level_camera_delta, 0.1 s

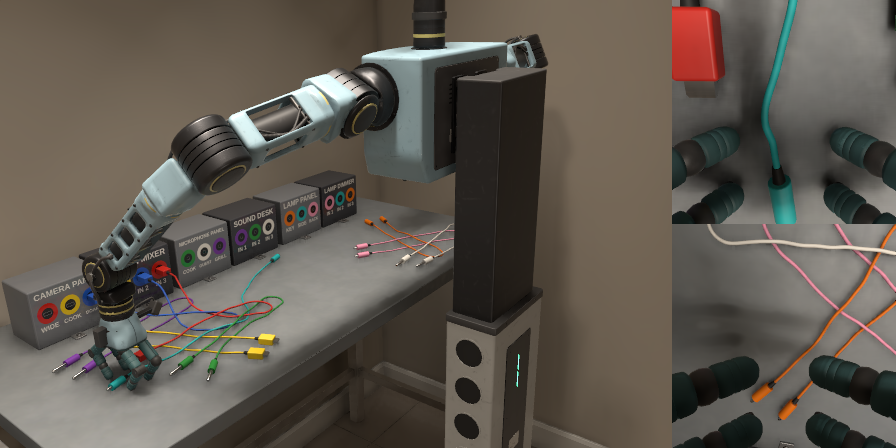R 197 501 1751, 0 100 0, -42 0 -91, 24, tips 19 -20 109, 19 20 109, -19 20 109, -19 -20 109. L -399 641 1016, 0 100 0, 82 0 -58, 47, tips 19 32 115, 19 -31 115, -19 -31 115, -19 31 115. Base. Camera 641, -1 33 94, 100 4 0

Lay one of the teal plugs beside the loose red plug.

R500500500500500500501t500500500i500500500m500500500r500500500 L500491499500500500499t500501499i500499500m500500499r500500499 B500500500
